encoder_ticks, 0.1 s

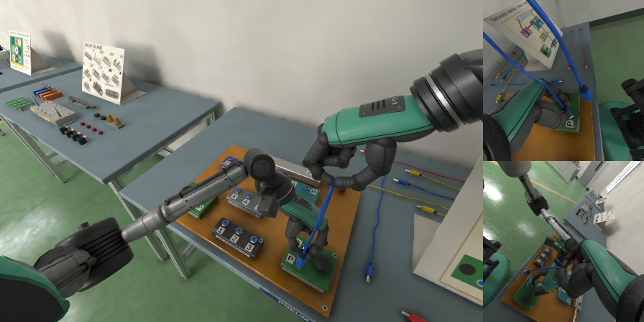R joints 84 50 -58 125 102 -74 -6, 351 -30 1111, 0 5 -100, 15 99 5, 0, tips 18 39 107, 19 52 108, 6 45 63, -10 43 56, -22 42 51. L joints 39 26 -46 109 74 -82 -15, 353 -27 894, -32 -6 -95, -21 98 1, 5, tips 15 -36 124, 24 -54 125, 6 -57 125, -10 -43 56, -22 -42 51. Torso joints 274. Base. Head 18 36. Camera 124 26 1336, 71 24 -66, 30 -95 -3
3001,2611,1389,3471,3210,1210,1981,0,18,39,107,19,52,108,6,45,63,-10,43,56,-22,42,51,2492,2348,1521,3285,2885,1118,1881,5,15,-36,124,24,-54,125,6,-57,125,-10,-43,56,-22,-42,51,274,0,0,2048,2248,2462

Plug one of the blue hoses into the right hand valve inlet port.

3001,2611,1390,3470,3210,1210,1981,0,19,47,102,20,46,104,6,44,63,-10,42,56,-21,41,51,2492,2348,1521,3285,2885,1118,1881,0,17,-51,119,22,-47,122,6,-49,121,-10,-43,56,-21,-42,51,274,0,0,2048,2248,2462
